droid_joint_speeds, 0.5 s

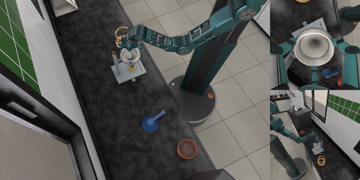R joints 69 32 92 -19 -87 -154, 227 -489 189, 1 -1 -100, 18 98 -1, 105, tips 0 -64 153, 51 29 153, -52 30 153. Torso joints 842. Base. Camera 871 -176 1227, -37 -18 -91, -35 94 -4

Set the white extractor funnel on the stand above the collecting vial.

[0.00, 0.00, 0.00, 0.00, 0.01, 0.00, 0.24, 0.000, -0.038, -0.001, 0.046, 0.038, 0.005, -0.046, 0.032, 0.005, 0.000, 0.000, 0.000, 0.000]
